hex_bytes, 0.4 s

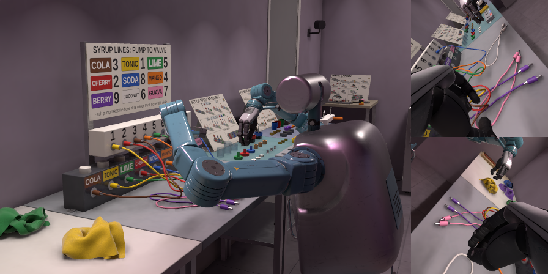R 158 345 1782, -8 99 -9, -59 -12 -80, 0, tips 16 41 123, 23 55 124, 6 56 124. L -57 355 1421, 0 99 11, -16 10 -98, 16, tips 17 -24 107, 18 -66 108, 6 -43 74. Base. Camera 520, 0 18 98, 100 0 0

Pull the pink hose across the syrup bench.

834BC0AFE874804482F6E7F37C280F80E82180F80081380D7DC4B1B207877D2A73DB07F982F7FB8058267F7800800800800800800
